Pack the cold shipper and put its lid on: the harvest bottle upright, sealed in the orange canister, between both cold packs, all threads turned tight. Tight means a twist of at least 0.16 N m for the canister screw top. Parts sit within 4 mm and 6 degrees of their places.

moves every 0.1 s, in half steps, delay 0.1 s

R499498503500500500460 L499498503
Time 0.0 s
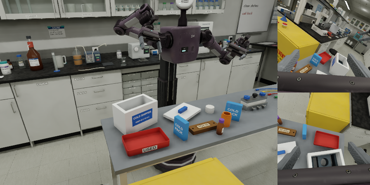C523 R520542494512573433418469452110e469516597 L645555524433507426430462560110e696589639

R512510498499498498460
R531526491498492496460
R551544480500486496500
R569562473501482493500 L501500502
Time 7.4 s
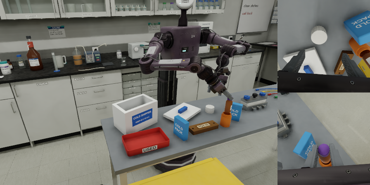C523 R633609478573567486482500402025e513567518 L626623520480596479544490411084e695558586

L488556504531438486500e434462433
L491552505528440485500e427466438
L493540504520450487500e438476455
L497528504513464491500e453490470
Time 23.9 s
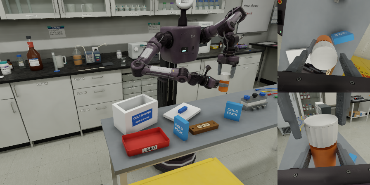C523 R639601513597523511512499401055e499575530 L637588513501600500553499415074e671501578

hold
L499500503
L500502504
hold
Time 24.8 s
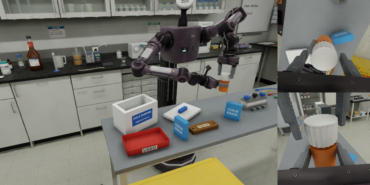C523 R639601513597522511512499401055e499575530 L637589513501600500553499415074e671501578

L502502504500500500460
L502500504500500500460
hold
hold
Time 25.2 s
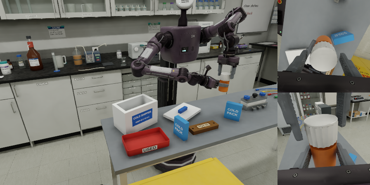C523 R639601513597523511512499401055e499575530 L637589513501600500553499415061e671501578

L500498504500500500460
L502498504500500500490
L502498504500500500490
L502498504500500500490
L502500504
L500502504500508500500
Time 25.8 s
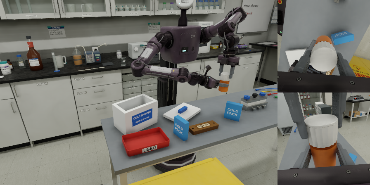C523 R639601513597523511512499401055e499575530 L637589513501600500553500415056e671501578

L500502504500544500500
L500502504500582500500
L500500504500600500500
L502500504500602500500e476476506
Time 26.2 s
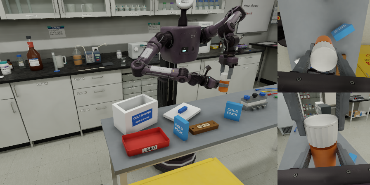C523 R639601513597523511512499401055e499575530 L637590513501600500504500400056e670499579

L502500504500602500500
L502500504502604499500
L502500504502604499500
L502502504502602499500e471480504
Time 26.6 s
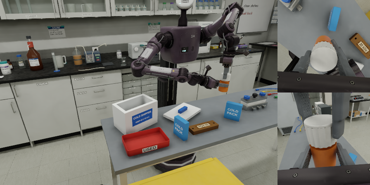C523 R639601513597522511512500401055e499575530 L637590513501600500432500427056e665493581

L502502504500602500500
L500500504502604499500e479490499
L500500504502604499500e488500495
L502502504502602499500e491502496
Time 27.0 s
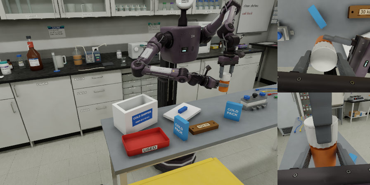C523 R639601513597522511512500401055e499575530 L637590513500600500400500496056e661490582

L502502504500602500500e493504495
L502500504500604500500e495504494
L502500504501604497500e495506491
L499500503501602497500e494504492
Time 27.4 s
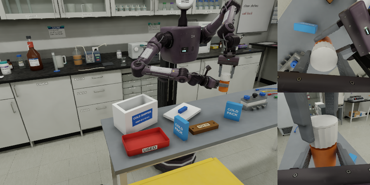C523 R639601513597522511512499401055e499576530 L637590513500600500427500568056e661490583

L499502503500602500500e493504495
L502502504500602500500e495504494
L502500504499604498500e496504493
L502500504499604498500
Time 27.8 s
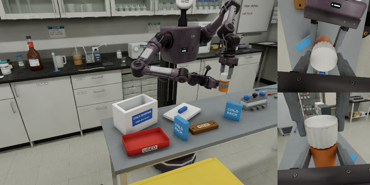C523 R639601513597522511512499401055e499575530 L637590513500600500496500600056e661489583

L501502502500602500500e479494499
L499500503500596500512
L499500503499560498500
L499500503499520498500
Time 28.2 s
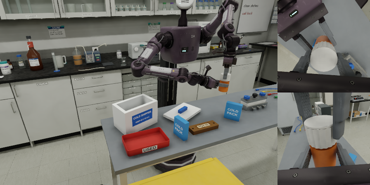C523 R639601513597522511512499401055e499576530 L637590513500600500555499583056e658487584

L502500504
hold
hold
L502498504500492500500
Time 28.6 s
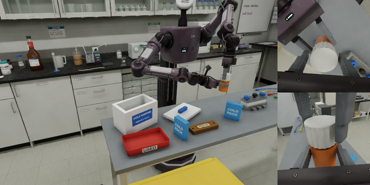C523 R639601513597522511512499401055e499575530 L637590513501600500558499581068e657487584

L499498503500456500500
L499498503498418501500
L502498504497402499500
L502498504499400498500
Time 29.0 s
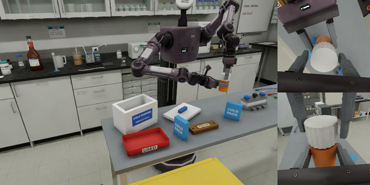C523 R639601513597522511512499401055e499575530 L637590513501600500511500599068e661490582

L500500504500398500500
L500500504498398501500
L501498502497398499500
L502498504498398501500
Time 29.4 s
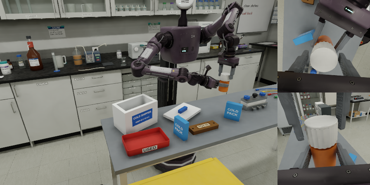C523 R639601513597523511512499401055e499575530 L637590513501600500437501578068e666495580

L500500504500400500500
L500500504500400500500
L499498503499398498500
L501498502497398499500
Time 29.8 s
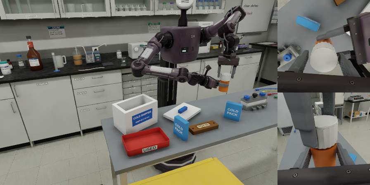C523 R639601513597523511512499401055e499575530 L637590513501600500401501512068e670501578

L502498504498398501500e502508495
L501500506500398500500e496500497
L500498504500398500500e494500497
L499498503498398501500e494500497
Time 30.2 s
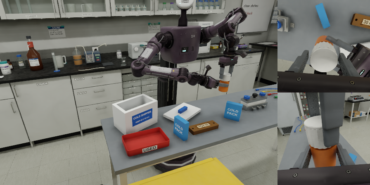C523 R639601513597523511512499401055e499575530 L637590513500600500421501439068e671502578

L501498502499400498500e498504496
L502500504499400498500e497504495
L500500504500398500500e498504496
L500498504498398501500e496500497
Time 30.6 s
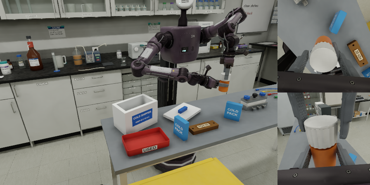C523 R639601513597523511512499401055e499575530 L637590513501600500486501401068e671502577

L502498504498398501500e496502497
L502498504500404500500e495500498
L500498504500442500500
L500498504500480500500
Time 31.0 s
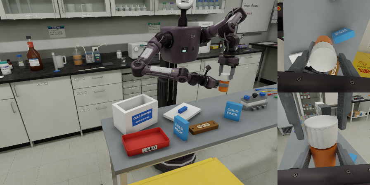C523 R639601513597522511512499401055e499575530 L637590513501600500548500412068e671502578

hold
L502498504500500500460
L502498504500502500460
L499500503500500500460
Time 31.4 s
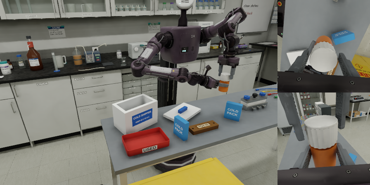C523 R639601513597523511512499401055e499575530 L637590513501600501549500413068e671502578

L499500503
L502498504497500499460
L502498504497502499490
L502498504500500500490
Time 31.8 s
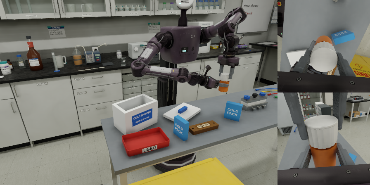C523 R639601513597522511512498401055e499575530 L637590513501600500549500413056e671502578

L502500504500500500490
L501500502
hold
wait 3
L502498504500542500500
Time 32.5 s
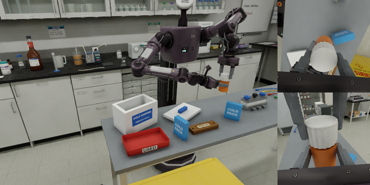C523 R639601513597522511512499401055e499575530 L637590513501600501549500413056e671502578

L502498504500586500500
L499500503500602500500e480476506
L499500503500602500500
L500498504500602500500
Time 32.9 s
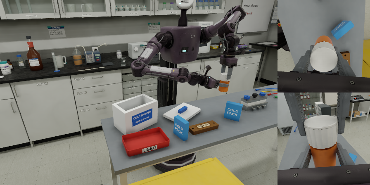C523 R639601513597523511512499401055e499575530 L637590513501600501490501400056e668497579

L502500504500602500500e477478508
L502500504500602500500
L502498504500600500500
L499498503500600500500
